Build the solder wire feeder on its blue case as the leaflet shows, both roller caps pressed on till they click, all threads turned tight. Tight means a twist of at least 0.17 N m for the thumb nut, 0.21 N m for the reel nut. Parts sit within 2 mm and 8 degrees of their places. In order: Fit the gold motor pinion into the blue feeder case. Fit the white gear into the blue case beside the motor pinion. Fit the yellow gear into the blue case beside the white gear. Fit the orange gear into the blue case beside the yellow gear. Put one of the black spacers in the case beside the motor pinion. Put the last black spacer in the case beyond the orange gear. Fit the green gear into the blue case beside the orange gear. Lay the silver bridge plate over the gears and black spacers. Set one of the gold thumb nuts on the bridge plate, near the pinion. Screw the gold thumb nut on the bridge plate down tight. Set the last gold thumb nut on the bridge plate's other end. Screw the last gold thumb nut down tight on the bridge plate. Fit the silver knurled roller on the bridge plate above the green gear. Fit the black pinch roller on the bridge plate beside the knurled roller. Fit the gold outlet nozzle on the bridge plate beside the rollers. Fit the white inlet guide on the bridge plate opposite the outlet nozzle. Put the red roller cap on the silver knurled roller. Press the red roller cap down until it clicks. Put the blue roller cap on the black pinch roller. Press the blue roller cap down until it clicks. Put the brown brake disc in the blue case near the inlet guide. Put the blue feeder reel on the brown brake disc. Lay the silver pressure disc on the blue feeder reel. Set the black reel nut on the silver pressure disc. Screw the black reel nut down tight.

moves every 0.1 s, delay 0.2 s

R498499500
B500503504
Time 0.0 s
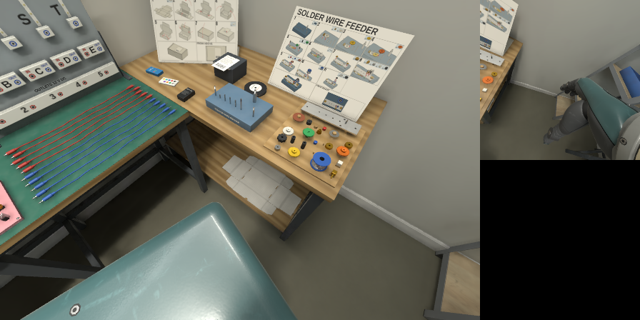C556 R606547279500600500583500556096t515488623i521606624m504606625r487607622l472604602e604528190 E556556

B501510513
R498500502 B503520526
B504530540
B504539552
B504546561
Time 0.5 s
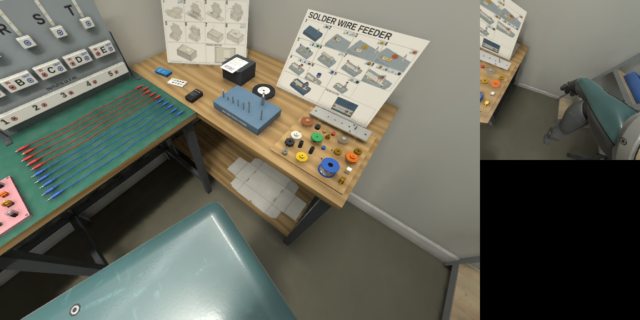C556 R605547280500600500583500556096t515488623i521606624m504606625r487607622l472604602e604528188 E556556

B504551568
B504555573
B504557576
B505558576
B505556574
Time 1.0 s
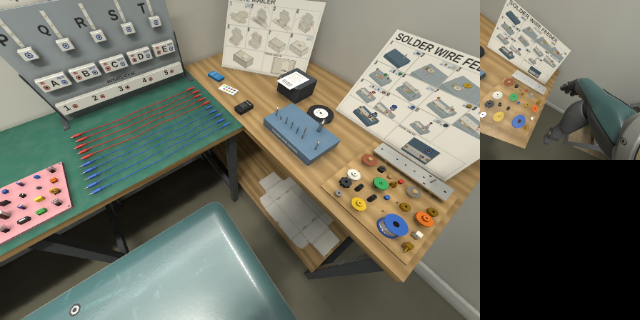C556 R605547279500600500583500556096t515488623i521606624m504606625r487607622l472604602e604528184 E556556

B504553570
B503547564
B503541555
B504533544
B503524532
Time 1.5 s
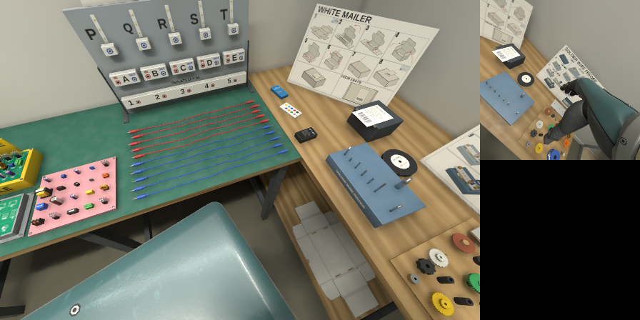C556 R605547279500600500583500556096t515488623i521606624m504606625r487607622l472604602e604528184 E556556

B502514519
hold
hold
hold
hold
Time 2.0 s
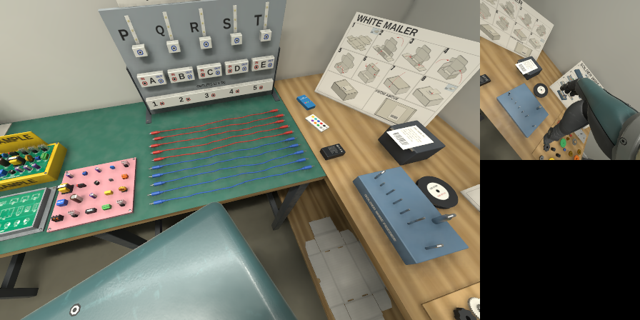C556 R606547279500600500583500556096t515488623i521606624m504606625r487607622l472604602e604528189 E556556

hold
hold
hold
hold
hold
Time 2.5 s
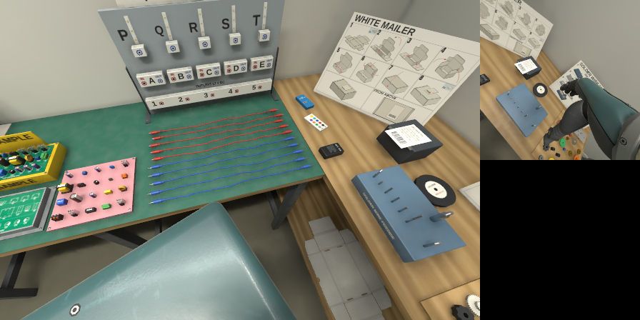C556 R606547279500600500583500556096t515488623i521606624m504606625r487607622l472604602e604528190 E556556

E491499
E471496
E441492
E410488
E381484
E359481
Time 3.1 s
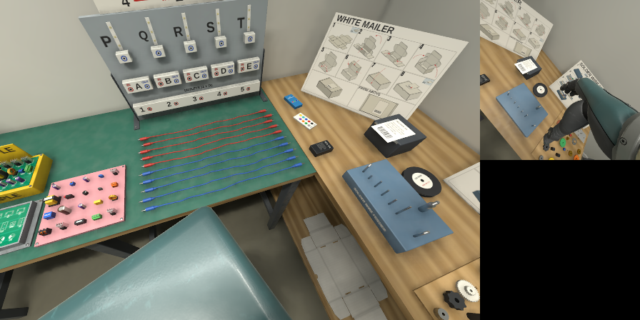C555 R600547289500600500577500564096t515488623i521606624m504606625r487607622l472604602e608528200 E550555

E345478
E339478
E343478
E356480
E377483
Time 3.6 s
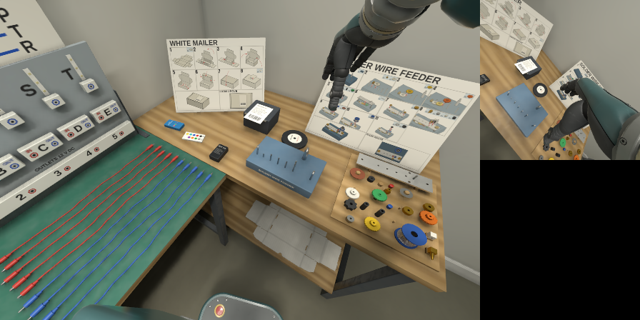C549 R536549341500600500514500599096t515488623i521606624m504606625r487607622l472604602e601530280 E508549

E405487
E438492
hold
hold
hold
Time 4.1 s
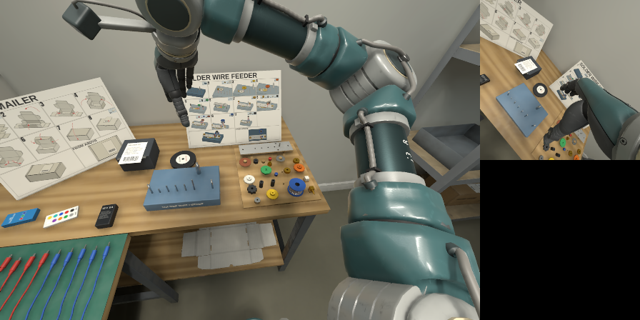C544 R463551340500600500453500588096t515488623i521606624m504606625r487607622l472604602e551532329 E472544

hold
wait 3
Rm500498500
Ri498500500m500481499r500489501l500498501
Ri496500500m500456485r500458494l502476507
Ri495500500m502446462r502437467l506446496
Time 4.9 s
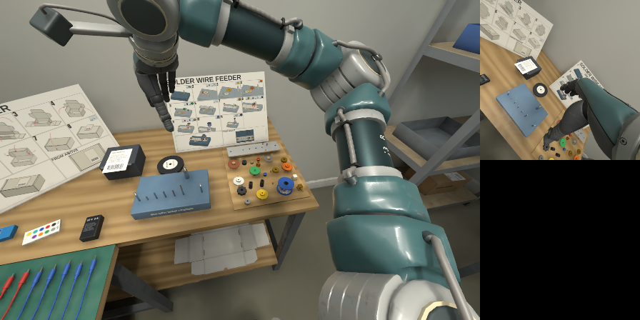C544 R458551338500600500449500586096t515488623i521606624m504604625r487606622l472604602e547532332 E469544

Rm502461457r503451448l507440468
Ri498500500m502484470r502479458l505463455
Rl501490466
Rm500499494
Rm500500496r500500498l500502495
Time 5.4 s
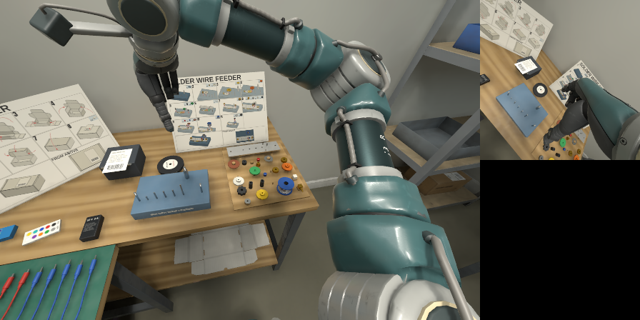C544 R458551338500600500449500586071t515488623i516605624m506544579r490540572l479537569e547532332 E469544

R504502499500501500500m500500497r500500498l500501497
R513506500500502500500r500500498l501500498
R524512502500503500500r500500498
R534516504500504500500r500500498
R540520505500506500500
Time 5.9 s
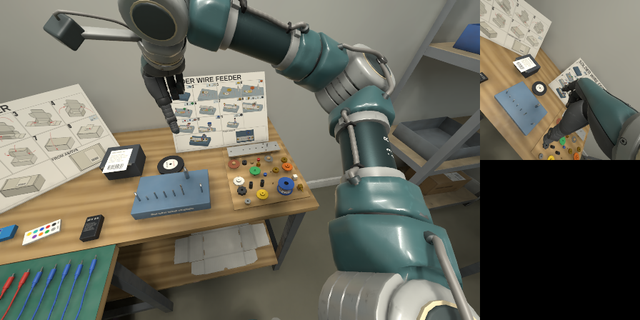C544 R462553339500600500451500587072t515488623i515606624m506544574r490539568l479539560e549533331 E469544

R543521506500506500500r500501499
R544522505500506499500
R545522505500506499500
R545522506500507500500
R545522506500507500500
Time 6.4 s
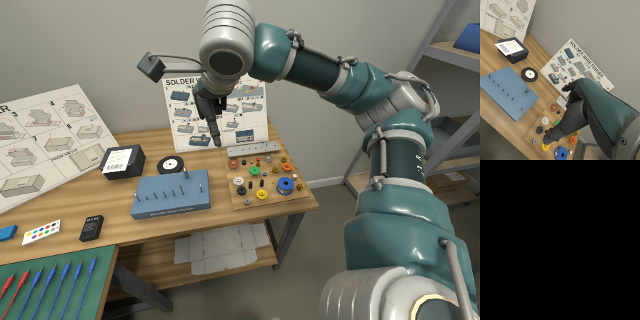C544 R484564342500600500460500592072t515488623i515606624m506544574r490540567l479539560e570542326 E469544

R544522505500506500500
R544522505500506499500
R545521506501506499500
R545522506501506500500
R543521506500506500500
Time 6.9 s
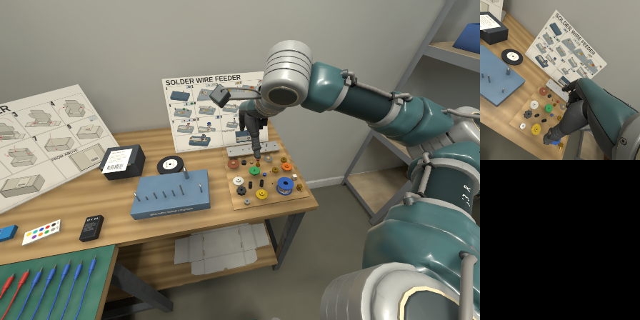C544 R508576346500600500471500596072t515488623i515606624m506544574r490540566l479539560e592551312 E469544

R541520505500506500500
R536518504500506500500
R530515503500505500500e517505471
R522510502500503499500e512504479
R515506502501502499500e508503485
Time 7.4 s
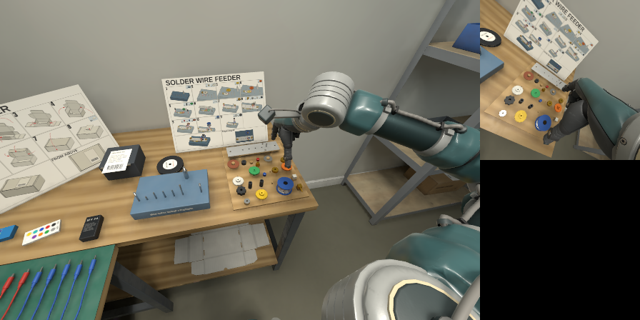C544 R529587349500600500482500598072t515488623i515606624m506544574r490540566l479539560e607554291 E469544

R507503501
hold
R500500499
hold
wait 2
R499499498
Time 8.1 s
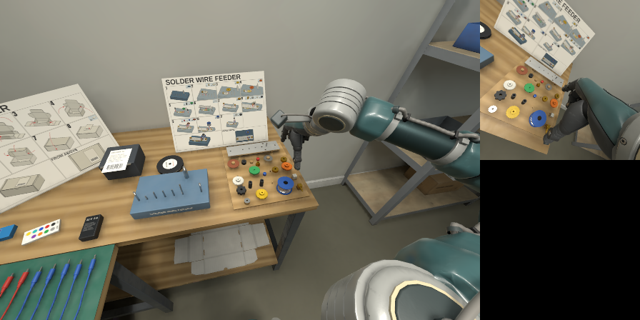C544 R535589350500600500484500599072t515488623i515606624m506544574r490540566l479539560e610555285 E469544

hold
R499499498
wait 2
R497502501500504500500t500503501i500497501
R495505504500508500500t500509502i500492502
R493510508500512500500t500511501i500489501
R493513511500516500500t500512500i500487500
R492515512500518500500t500510500i500489500
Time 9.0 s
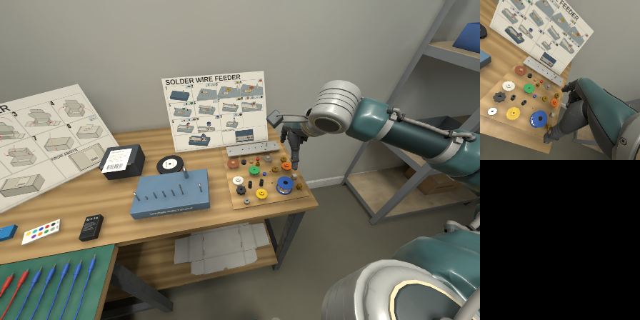C544 R534590351500600500490500599066t515491624i515602625m506544574r490540566l479539560e609555287 E469544

R491515512500519500500t500511500i500488500
R491515512500519500500t500513500i500487500
R491515512500519500500t500511500i500488500
R491515512500519499500t500510500i500489500e480500526
R491515512500519499500t500509500i500495500e479500526
